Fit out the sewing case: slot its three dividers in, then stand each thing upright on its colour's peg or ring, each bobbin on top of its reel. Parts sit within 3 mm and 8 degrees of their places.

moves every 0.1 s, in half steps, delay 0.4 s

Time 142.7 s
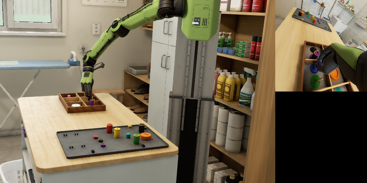C514 R434631735509600500491501400010t514532624i524560625m506555625r490543556e475531746

Rt503521493i497487496m500489495
Rt503526490i497485494m499487493
R500500500500502500500t503519494i497488496m499490495
R500506500500506500500t503521492i497487495m499489493
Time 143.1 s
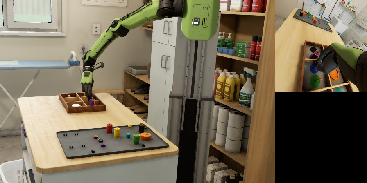C514 R434631735509600501491501400010t514532624i524560625m506556625r490543556e475530746

R500512500500512500500t503519493i497488496m500491495
R500518500500514500500t503520493i498488495m500493496
R500518498500510500500t504522492i497486495
R502506500502496500500t504526490i498487495m500493497
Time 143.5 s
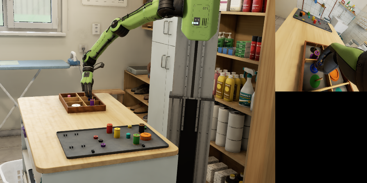C514 R434631735509600500490501400009t514533624i524560625m505554625r490543555e475530746

R502494500502484500500t505528489m500493497
R500492500500486500500t505526489i497486494m500492495
Rt504522492i497486495m500493496
Rt504522491i496484494m500493496
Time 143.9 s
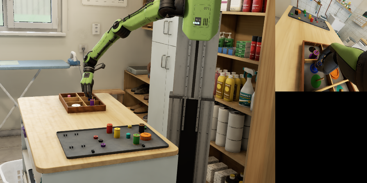C514 R434632735509600500484501401007t513533624i524559625m505551622r490543555e476532746

Rt504523490i496482493m501492495
Rt504524490i495480493m501490495
R500496500t502514495i498489496m500495497
R503494503500498500500t499501500i501498500m498499500
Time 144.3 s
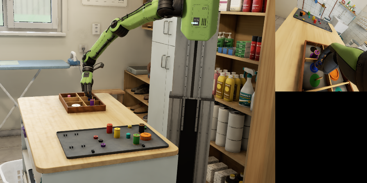C514 R433631736509600501491501400006t514535623i525562626m505551623r490543555e475530746

R503492505500496500500t498499500i501500500m498502500
Rt499497500i500501499m500506501
R502494502500496500500t500496500i499502499m499506501
R502490502500492500500t500493500i499504499m499512501r500499502
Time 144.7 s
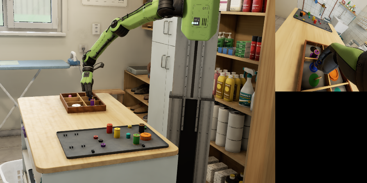C514 R434631735509600501492501400005t515536623i525563626m506549622r490543555e475530746

R502486500500490500500i499504499m500512501r500498506
R500484500500488500500t501496501i499501500m501509502r500497507
R500488498500490500500i499498500m502505501r500498507
Rr500499505
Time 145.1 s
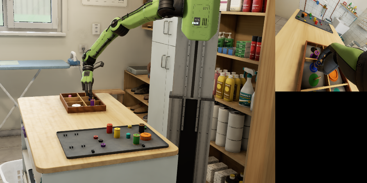C514 R434629736509600501495501400013t514532623i525566626m505554623r490543555e474530746

Rm501501500
hold
Rr500500501
hold
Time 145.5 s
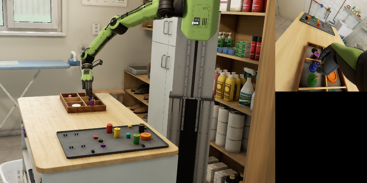C514 R434627736509600502502501400024t514527624i524567626m506566625r490540563e473527746

Rt500504500i500496500m500497500
Rt500506500i500495500m500495500
R500498500i500495500
Rt500505500i500494500m500495500
Rt500502500i500498500m500499500
Rt501510497i499495498m500496498r500500498
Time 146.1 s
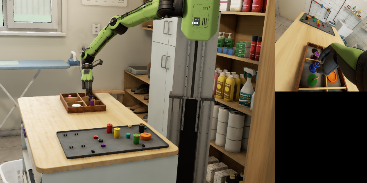C514 R434627736509600501502501400023t515528624i524566626m506566625r490540566e473527746

Rt500502499i500498499m500499499r499500500
R502504500500502500500t501507498i499495499m500496499r500500499
R502508500500506500500t501510497i499494499m500495499r500500497
R500510500500508500500t501513496i499493498m500494498
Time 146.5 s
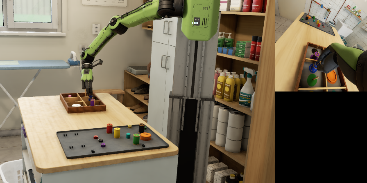C514 R434626736509600501502501400010t515534625i524559626m506560625r490540566e473527746

R500510500500510500500t499495502i501503501m500502501r500500502
R500512500502510500500t499491503i501505501m500504502
R500516502502510500500i501506502
R500518502500510500500t500494502m500503502
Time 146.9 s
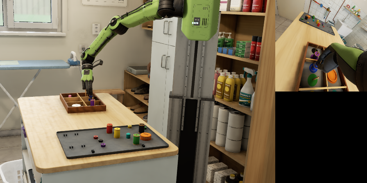C514 R434627736509600501500501400000t516542622i523554624m506556624r490540564e473528746

R499518504500508500500i501507503
R497514503502500500500i501508503m500504503
R497508503502494500500i501509504m500505504
R498500502502488500500t500501500i501510504m500505504
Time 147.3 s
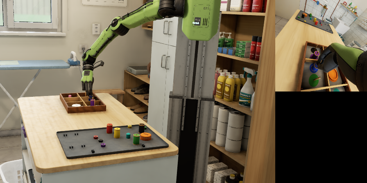C514 R434629736510600501494502400002t515537624i523554624m506556623r490540566e474529746

R498494502500486500500i501509503m500505504
R500494500500490500500m501505502
Ri500501500m500500499
R503496497i500496499m500498498
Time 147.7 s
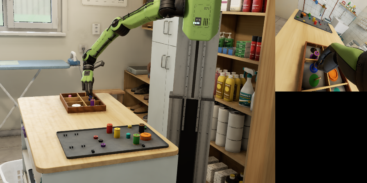C514 R434628736509600501493501400005t515535625i523555624m506556624r490540566e474529746

Ri499495498m500497498
Ri500496498
Ri500498499
R500500502
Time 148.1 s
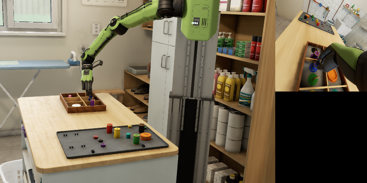C514 R434628736509600501500501400011t515536625i524564627m507561627r490540566e473528746

R500500502
hold
hold
R500492500500494500500t500493499i500507500m500507500
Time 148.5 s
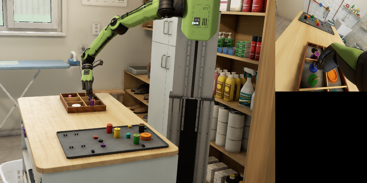C514 R434627736509600502500502400007t515536625i524558625m507558625r490540566e473527746

R500486500500488500500t500490499i500509500m500509500
R500484500500488500500
R502486500500490500500t500495500
R500492500500494500500
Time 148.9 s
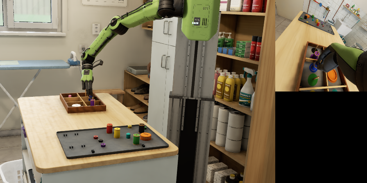C514 R434627736509600502500502400007t515536625i524558625m507558625r490540566e473528746

hold
hold
hold
hold
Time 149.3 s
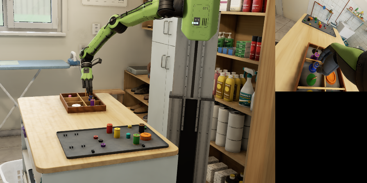C514 R434624736509600502508502400025t515527624i524567625m507567625r490540566e472525745

R502498500t500497500i500503500m500503500
hold
R500498500
R499498496500498500500
R499496479498494500500
R497494458496490499500
R498490426492482498500
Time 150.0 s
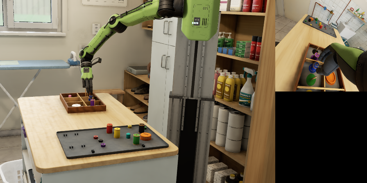C514 R434624736509600502509502400030t515524624i524569625m507569625r490540566e471525745

R501482396491476496500
R509478379489470495500
R519478373489468495500
R533480374489468495500
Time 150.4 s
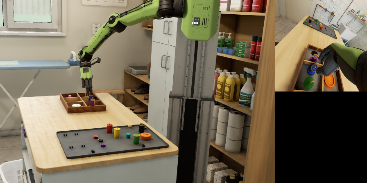C514 R433623732509600501513500401032t515523624i524570625m507570625r490540566e470524744

R544480377489470493500
R556484381489472495500
R565488386488474497500
R572490389487478501500
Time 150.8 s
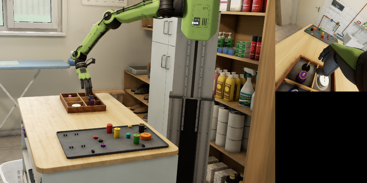C514 R436619707513599496533492406032t515523624i524570625m507570625r490540566e463519734

R576490392485484503500
R579492395483492504500
R581492397480500508500
R579494395475512513500
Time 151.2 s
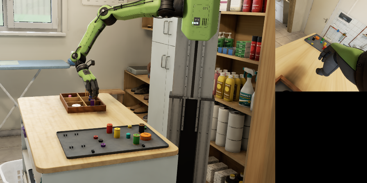C514 R448616681517598492552484416032t515523624i524570625m507570625r490540566e457513724

R571492393472524516500
R559494392473540519500
R544496395476556517500
R526504403482566514500
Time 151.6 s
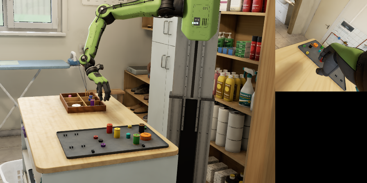C514 R465614658514597481559476423032t515523624i524570625m507570625r490540566e456513720

R515514409491570510500
R521534417505570503500
R537552420518566494500
R563562432530552484500
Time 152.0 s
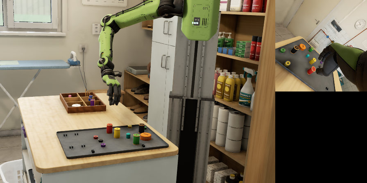C514 R477612635494592462540468414032t515523624i524570625m507570625r490540566e465530729

R577562448536536477500
R569546468531520480500
R549526484520508486500
R526512496
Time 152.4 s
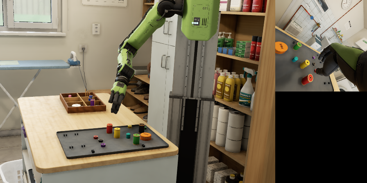C514 R481618617474593473494471404032t515523624i524570625m507570625r490540566e492564725

R510504502503502497500
hold
R500500498500500500500
hold
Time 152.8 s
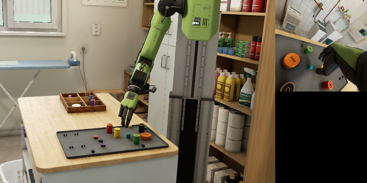C514 R495628610483599498475494403032t515523624i524570625m507570625r490540566e512578708

R500500500
hold
hold
hold
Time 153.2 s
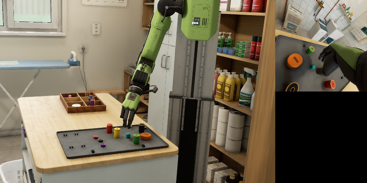C514 R496629610485599499474495404032t515523624i524570625m507570625r490540566e513578708

hold
hold
R502500498
hold
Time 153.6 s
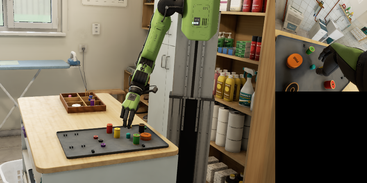C514 R496629610485599499474495403032t515523624i524570625m507570625r490540566e513578708

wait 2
R500512498
R498526498500498500500
R498540498
R501546496502498498500
R502540498
R500526498
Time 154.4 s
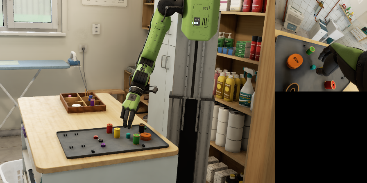C514 R497630610485599499474495403032t515523624i524570625m507570625r490540566e514579707

R500512500
hold
R500500502
hold
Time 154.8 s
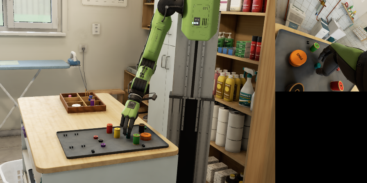C514 R497639609486599500476497403032t515523624i524570625m507570625r490540566e516579705

R500500500t500504500i500496500m500496500
Rt500505500i500495500m500495500
Rt500505500i500495500m500495500
Rt500504500i500495500m500495500
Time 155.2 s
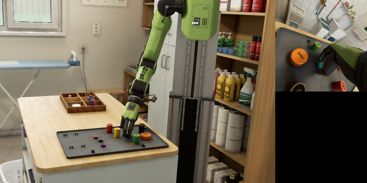C514 R496640609486599500476497403032t515523624i524570625m507570625r490540566e516579705

Rt500504500i500495500m500495500
Rt500504500i500495500m500495500
Rt500504500i500494500m500495500
Rt500501500i500494500m500495500
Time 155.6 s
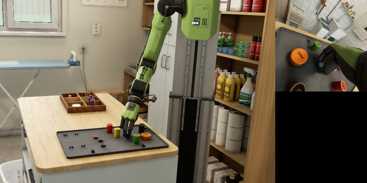C514 R496640609486599500476497403022t515528624i524565625m507565625r490540566e516579705

Rt500502499i499499499m500499499
Rt501507498i499498498m499498498r500500498
R500498500t501511497i499498498m499498498r500500497
R500482500
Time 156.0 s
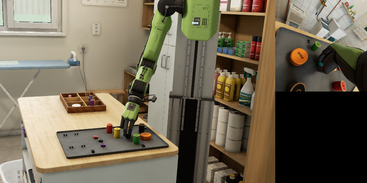C514 R496640609486599500476497403014t515531625i524559626m507560626r490540566e516579705

R498460502498502502500t501508498i499496499m500497499r500500497
R487436503497504503500m500496499r500500497
R470424507495506505500
R432444519490510508500r500500497
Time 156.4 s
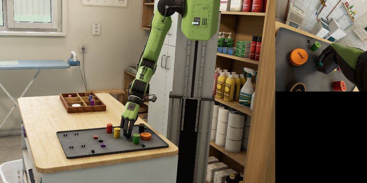C514 R496640609486599500476497403012t515532624i524559625m506559625r490540564e516579705

R394470531487512511500
R376484540487510511500r500501497
R374486547490508510500
R379488555492506508500
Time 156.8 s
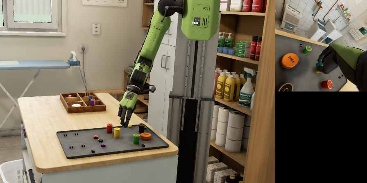C514 R492626610483598497472492404012t515532624i524560625m506559625r490540561e511578708

R382488559494506507500r500501498
R383490564
R385494566500504502500
R388496571504504499500
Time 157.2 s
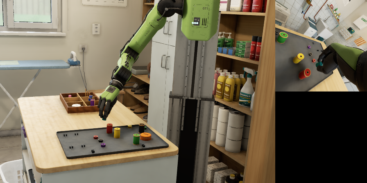C514 R465623619475596490466482408012t515532624i524560625m506559625r490541558e491566718

R391496574507506497500
R396496579507508495500
R401498584508510494500
R407498592510512494500
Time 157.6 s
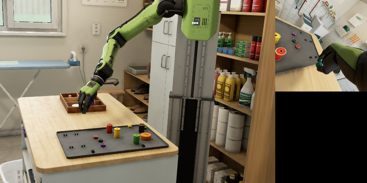C514 R440621633473596490464480409012t515532624i524560625m506559625r490542556e472546724

R412498599510516492500
R421498605510520492500
R430498609510522492500
R439498615508522492500t500507498r500501500
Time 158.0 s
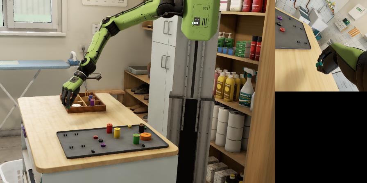C514 R418621651476597496458487410012t515532624i524560625m506559625r490542556e462529724

R450500622506524491500
R461502627506526491500
R473502629506528491500
R487504630505530489500
